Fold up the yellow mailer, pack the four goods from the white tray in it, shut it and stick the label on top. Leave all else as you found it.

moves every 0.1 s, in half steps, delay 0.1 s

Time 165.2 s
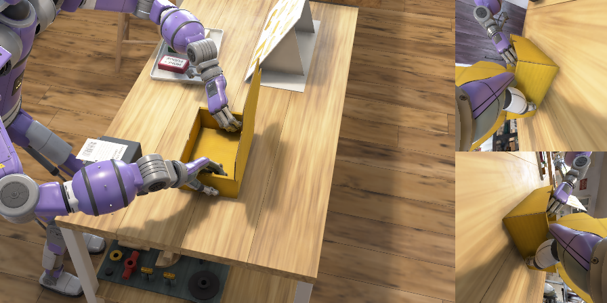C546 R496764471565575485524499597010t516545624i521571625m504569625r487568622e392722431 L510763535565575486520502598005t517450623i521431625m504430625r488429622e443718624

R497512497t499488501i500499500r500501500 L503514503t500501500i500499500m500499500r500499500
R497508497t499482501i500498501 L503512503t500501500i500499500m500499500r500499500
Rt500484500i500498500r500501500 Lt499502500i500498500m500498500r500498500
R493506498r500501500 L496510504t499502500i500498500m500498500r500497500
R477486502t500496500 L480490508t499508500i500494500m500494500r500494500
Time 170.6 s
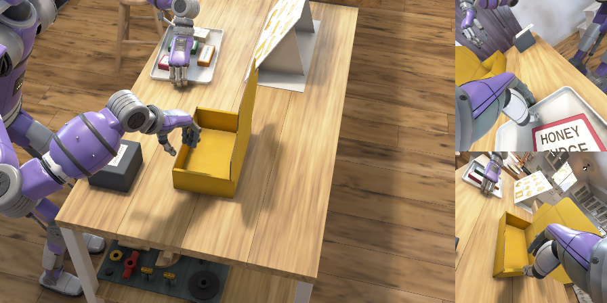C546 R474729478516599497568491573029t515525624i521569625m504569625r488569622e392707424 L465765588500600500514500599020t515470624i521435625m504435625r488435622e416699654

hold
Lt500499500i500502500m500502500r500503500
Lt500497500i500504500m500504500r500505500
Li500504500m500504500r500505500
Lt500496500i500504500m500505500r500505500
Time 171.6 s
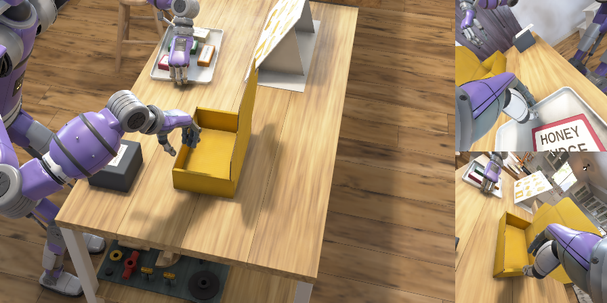C546 R474730478516599497568491573029t515525624i521569625m504569625r488569622e392707424 L465765588500600500514500599007t515466625i521444625m504444626r487445622e416699654

Lt500494500i500502500
Lt500493500i500500499
Lt501492497i500506498m500503499r500502499
Lt502480491i499514495m500507497r500504498
Lt504470484i498521491m501510495r501506498
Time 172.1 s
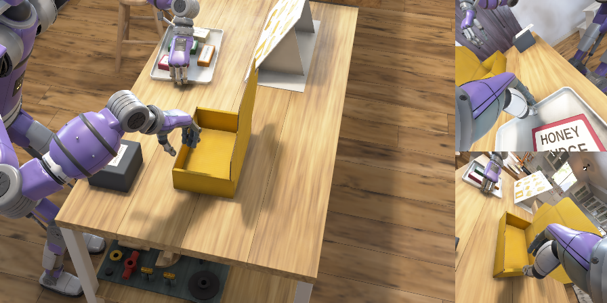C546 R474730478516599497568491573029t515525624i521569625m504569625r488569622e392707424 L465765588500600500514500599000t515459624i521445626m504444625r487444622e416699654

Lt505467481i498522489m501510495r501505498
Lt504467482
Lr501505498
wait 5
L499502499
L498502489501502499500
L498502477
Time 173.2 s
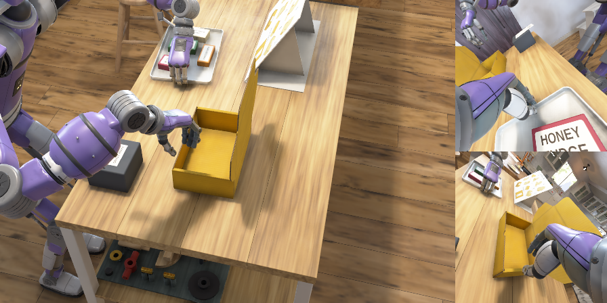C546 R474730478516599497568491573029t515525624i521569625m504569625r488569622e392707424 L465765588500600500514500599000t515459624i521447625m504446624r488446621e416699654

L497502464500502500500
L496502455
L495502450500502500500
L495502445500504500500
L496502442
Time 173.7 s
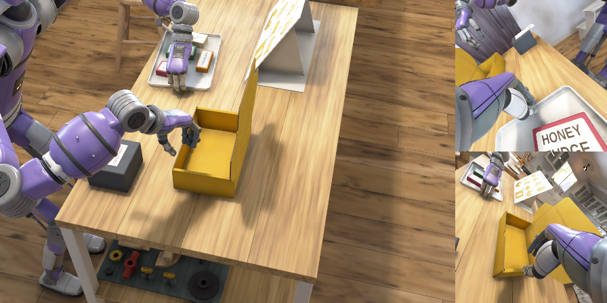C546 R474730478516599497568492573029t515525624i521569625m504569625r488569622e392707424 L464765578500600501516499599000t515459624i521447625m504447624r488447621e420703652

L494502440497504500500
L493502439497504500500t504468482i498522489m500507496r500503499
L494502437500504500500
L496502439500504500500
L497502443499504499500
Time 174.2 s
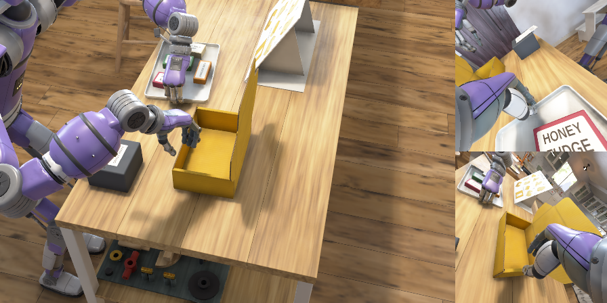C546 R474729478516599497568492573029t515525624i521569625m504569625r488569622e392707424 L463765563500600501520500598000t515459624i521447625m503447624r488448621e427710645

L497502449
L495502453499502499500
L495502459500502500500
L496502466500502500500
L498502477
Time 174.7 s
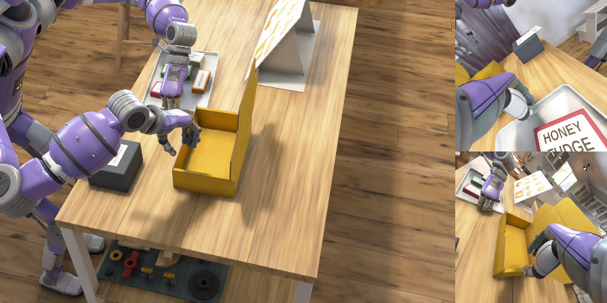C546 R474730478516599497568492573029t515525624i521569625m504569625r488569622e392707424 L462765552500600501521500598000t516459624i521447625m503447624r488448621e433715638

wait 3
Lt501483493i499512495m501503499r500501500
Lt499500500i500501500m500501500r500501500
Lt500501500i500499500m500499500r500499500
Lt500501500i500498500m500498500r500498500
Lt500501500i500498500m500497500r500497500
Lt500502500i500497500m500497500r500496500
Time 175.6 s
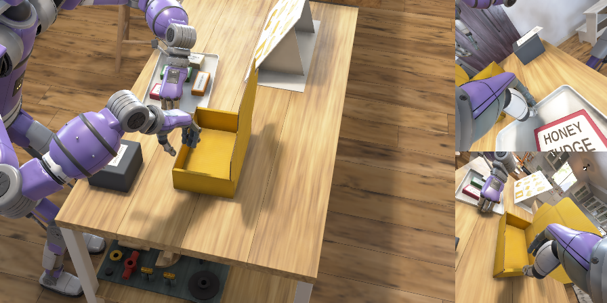C546 R474730478516599497568491573029t515525624i521569625m504569625r488569622e392707424 L462765550500600500522500598001t515461624i521445626m503446624r488447621e434716636

Lt500509500i500491500m500491500r500491500
Lt500512500m500492501r500491500
Lt499512501r500493500
Lt499510501
Lt499508501
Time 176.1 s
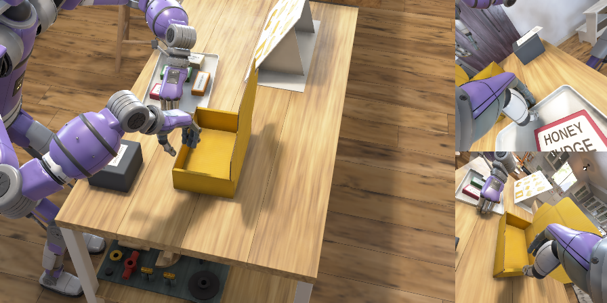C546 R474730478516599497568491573029t515525624i521569625m504569625r488569622e392707424 L462765550500600500522500598018t516469623i521436626m503436625r488436621e434716636

hold
L501488501e503488503
L501464501
L501442499t500498501
L499436499t500495500
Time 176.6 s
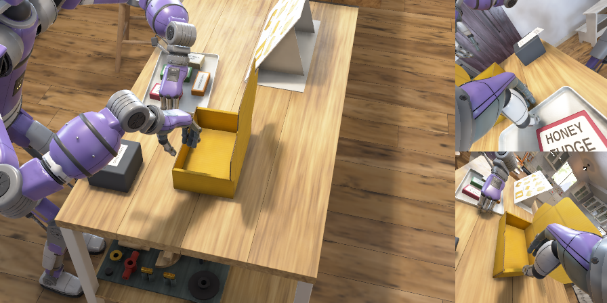C546 R474729478516599497568491573029t515525624i521569625m504569625r488569622e392707424 L462762550500600500522500598026t515477624i521436626m503436625r488435621e434714637

L500438500
L500438500t500497500
L500452500
L500476500
hold
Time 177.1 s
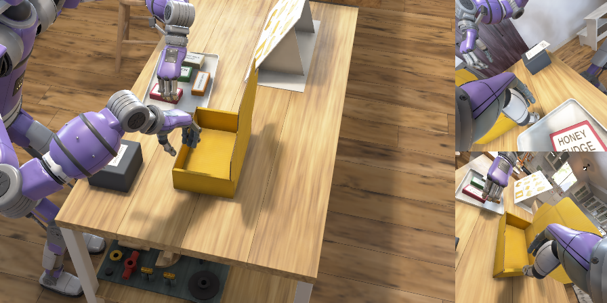C546 R474730478516599497568491573029t515525624i521569625m504569625r488569622e392707424 L462746550500600500522500598021t515472625i521436626m503436625r488435621e436709637

hold
hold
L493502520499504496500t500504500i500495500m501495500r500495500
L487504542497508494500t500510500i500489500m501489500r500489500
L483506553497508494500t500515500i500485500m500485500r500488501
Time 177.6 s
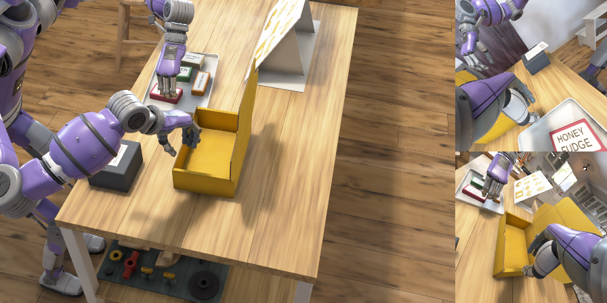C546 R474730478516599497568491573029t515525624i521569625m504569625r488569622e392707424 L461746553502600500524500597025t515474625i521433626m504433625r488432621e435708638

L485506552499506493500t500517500i500483500m500483500r500486501
L486506553499506493500t500516500i500485500m500485500r500485500
L486508550499508493500m500490500r500488499
L487514545497506494500
L488522535499506496500r500498500
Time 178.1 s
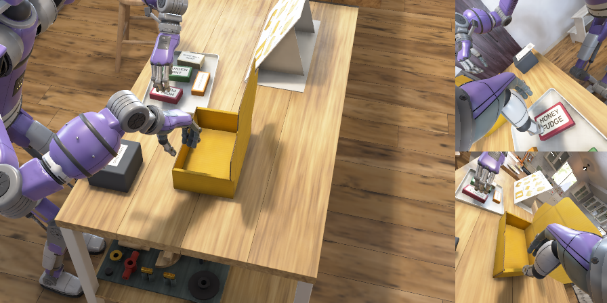C546 R474730478516599497568491573029t515525624i521569625m504569625r488569622e392707424 L458748566508600498530500595070t515496625i521411626m504411625r488411621e424702649

L493528522
L498530510
L500518503500500500500
L500506500
hold
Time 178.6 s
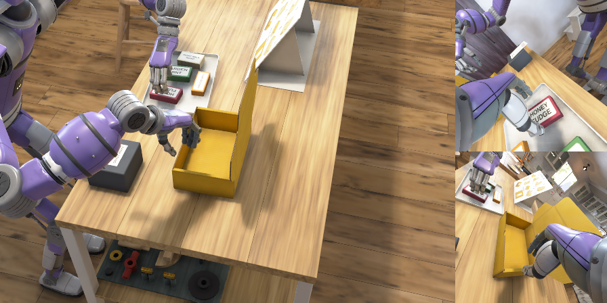C546 R474730478516599497568491573029t515525624i521569625m504569625r488569622e392707424 L456753570510599497532500595071t515497625i521410626m504410625r488410622e419701652

hold
L500524500
L500548500
L500556500
L500548500
L500528500
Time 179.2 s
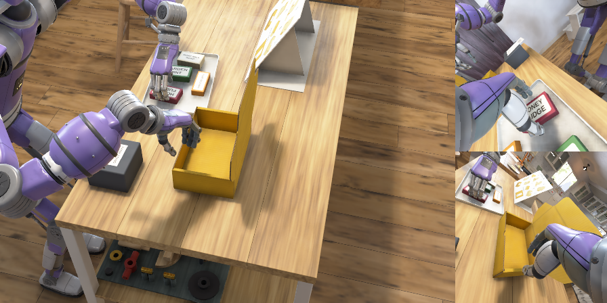C546 R474730478516599497568491573029t515525624i521569625m504569625r488569622e392707424 L456761570509600497532500595071t515497625i521410626m504410625r488410622e419703652

hold
hold
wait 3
L500498500
Le501492501
hold
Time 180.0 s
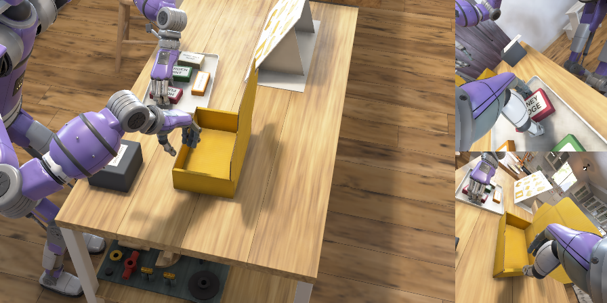C546 R474730478516599497568491573029t515525624i521569625m504569625r488569622e392707424 L456765570510599497532500595071t515497625i521410626m504410625r488410622e419705651

hold
hold
Lt500498500i500503500m500505500r500505500
hold
Li500503500m500505500r500505500
Lt500498500i500503500m500505500r500505500
